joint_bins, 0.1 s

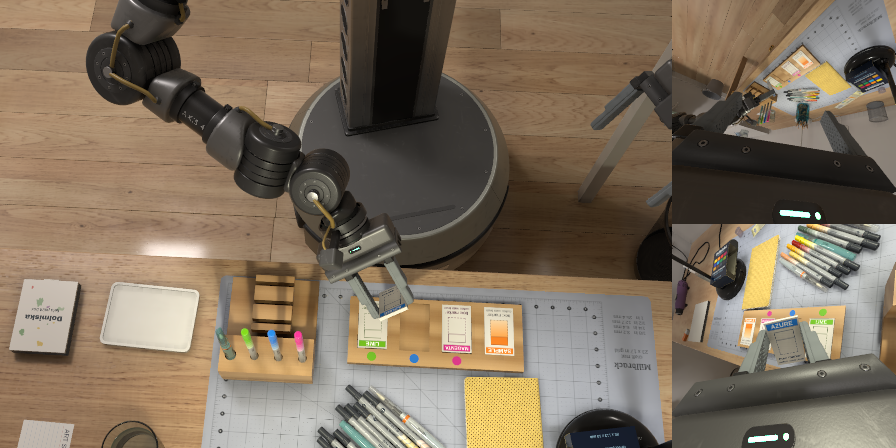R joints 19 37 -48 105 -14 -41 -99, 550 -179 98, 69 34 -63, 10 -92 -38, 43. L joints 101 43 -108 119 -42 1 92, 497 126 320, 15 -55 -82, 96 26 0, 110. Torso joints 824. Camera 887 -320 1221, -39 7 -92, 20 98 -1

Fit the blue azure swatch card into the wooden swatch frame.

140 118 131 117 94 120 155 89 128 128 128 128 128 128 128 255 128
